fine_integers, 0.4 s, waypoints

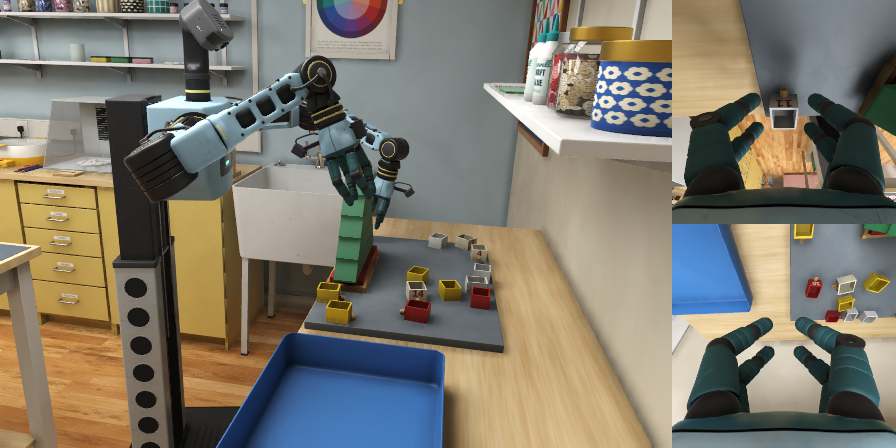R 424 -441 1180, 40 -12 -91, 30 95 0, 22, tips 18 -19 131, 19 20 131, -19 19 131, -19 -19 131. L 530 131 955, -22 7 -97, -31 -95 0, 48, tips 19 32 131, 19 -32 131, -19 -32 131, -19 32 131. Base. Camera 322 -1400 1417, 6 95 -30, 100 -5 2
42408,-44093,118019,4081,26827,-899,2245,1834,-1913,13133,1857,1952,13108,-1857,1911,13104,-1857,-1931,13116,52951,13051,95542,-30525,4776,3521,4824,1856,3241,13126,1857,-3203,13141,-1857,-3208,13113,-1857,3210,13142,0,0,0

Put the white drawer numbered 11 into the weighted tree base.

42424,-44088,118016,4078,26825,-910,2250,1834,-1913,13135,1857,1949,13113,-1857,1910,13109,-1857,-1965,13101,52917,13063,91739,-30496,4661,3515,4800,1856,3222,13124,1857,-3251,13136,-1857,-3192,13108,-1857,3194,13135,-11,-2,-2
